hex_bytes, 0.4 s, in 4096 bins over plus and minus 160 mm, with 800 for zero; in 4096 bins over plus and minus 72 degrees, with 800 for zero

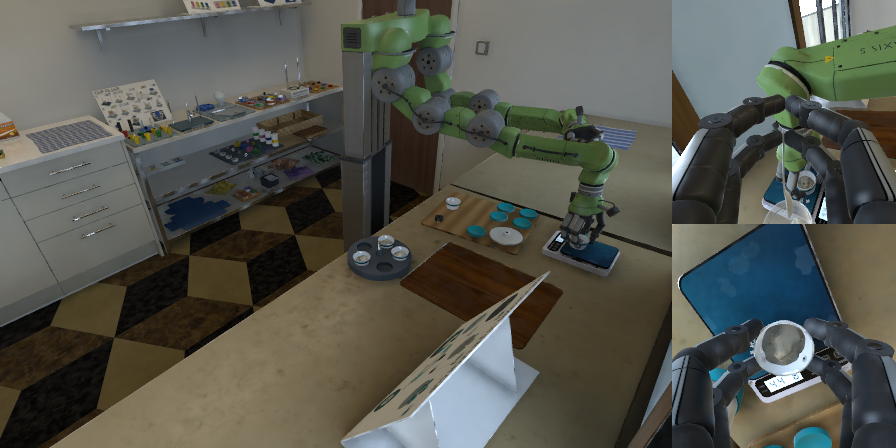R 699 702 965, 4 99 -11, -94 0 -35, 34, tips 19 -25 147, 18 25 147, -18 25 146, -18 -25 147. L 727 465 1094, -26 -3 -96, -93 26 25, 0, tips 18 7 146, 18 -6 145, -18 -7 146, -18 7 146. Base. Camera 759, -2 54 84, 100 5 0

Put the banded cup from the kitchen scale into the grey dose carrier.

8158016F8800800800DFE80080080080080E80280080080080080E7F1800800800800800800FFF800800800800800800800800800800800800800800800
